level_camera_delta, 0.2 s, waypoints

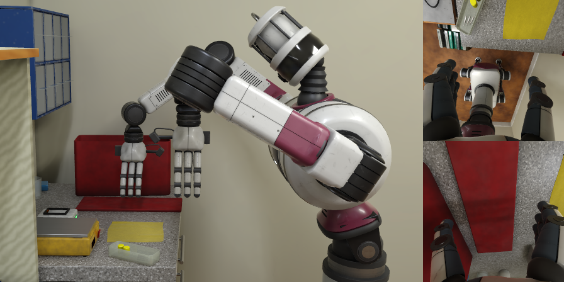R -235 451 1548, 0 100 -2, 3 -2 -100, 126, tips 0 -84 140, 23 82 142, 0 82 142, -23 82 142. L -51 345 1234, 0 100 0, -4 0 100, 126, tips 0 76 145, 23 -74 147, 0 -74 147, -23 -74 147. Camera 516, 0 19 98, 100 -3 0

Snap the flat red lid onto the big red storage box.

R500549504500500500500t500500499i500500499m500500499r500500499 L499501500500500500500
